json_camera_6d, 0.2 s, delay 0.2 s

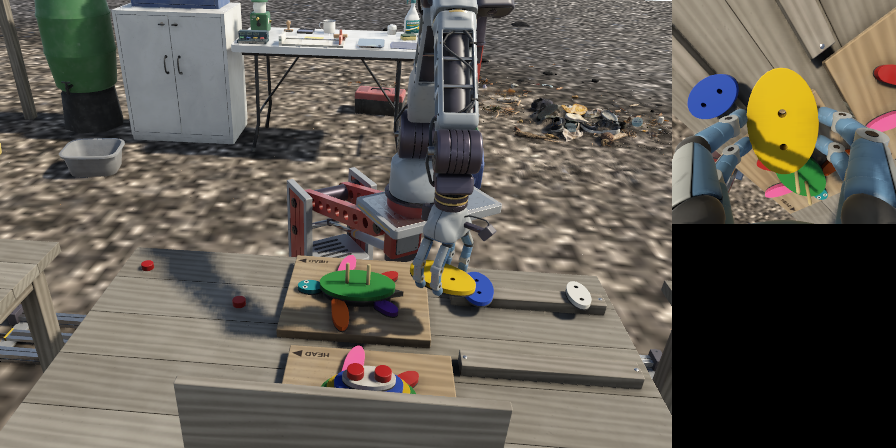R 203 96 1100, -1 87 49, -64 37 -67, 74, tips 18 -47 147, 18 44 147, -18 44 147, -18 -46 147. Camera 752, 2 -87 -49
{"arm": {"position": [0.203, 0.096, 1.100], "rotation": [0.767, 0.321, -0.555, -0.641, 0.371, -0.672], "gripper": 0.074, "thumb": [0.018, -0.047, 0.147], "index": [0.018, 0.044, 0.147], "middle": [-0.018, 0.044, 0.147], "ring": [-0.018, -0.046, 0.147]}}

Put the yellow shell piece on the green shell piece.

{"arm": {"position": [0.099, 0.064, 1.145], "rotation": [0.956, 0.153, -0.251, -0.294, 0.471, -0.832], "gripper": 0.060, "thumb": [0.018, -0.043, 0.147], "index": [0.018, 0.036, 0.147], "middle": [-0.018, 0.036, 0.146], "ring": [-0.018, -0.036, 0.147]}}
